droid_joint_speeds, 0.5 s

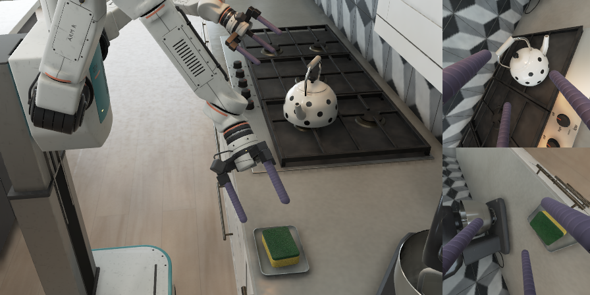R joints 159 5 -10 127 74 46 155, 541 -482 161, 32 -69 -65, -92 -7 -38, 116. L joints 100 73 88 125 60 42 -12, 653 179 249, 72 -51 -47, -69 -58 -44, 116. Torso joints 762. Camera 393 -1215 814, 5 83 -56, 100 -9 -3

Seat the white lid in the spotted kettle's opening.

done
